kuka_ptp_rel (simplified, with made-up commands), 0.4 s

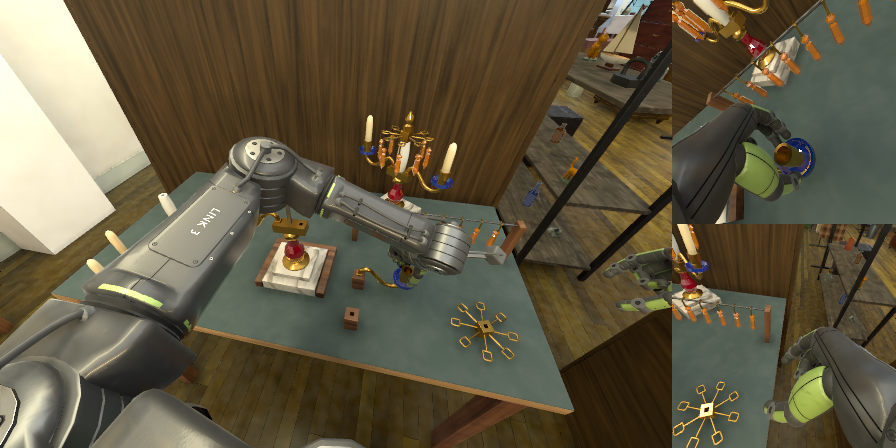R joints 61 72 -51 101 90 -56 34, 519 -303 201, 0 50 -87, 100 0 0, 34, tips 15 13 124, 16 80 126, 6 43 74, -10 40 66, -21 39 59. L joints 95 12 -108 97 58 -88 111, 504 29 85, -2 7 -100, -92 -38 -1, 41, tips 15 -19 124, 23 -78 125, 6 -72 125, -10 -40 66, -22 -39 59. Torso joints 344. Base. Head 24 42. Camera 99 32 569, 68 30 -67, 41 -91 0

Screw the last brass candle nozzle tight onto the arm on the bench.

R: GRIP(33.9)
L: PTP_REL {A1 0.09, A2 0.32, A3 -0.10, A4 0.63, A5 -0.59, A6 0.02, A7 0.56}
L: GRIP(35.3)
L: SET_thumb({thumb_x 0.1, thumb_y -1.2, thumb_z 0.6})
L: SET_index({index_x 0.8, index_y 1.9, index_z -0.6})
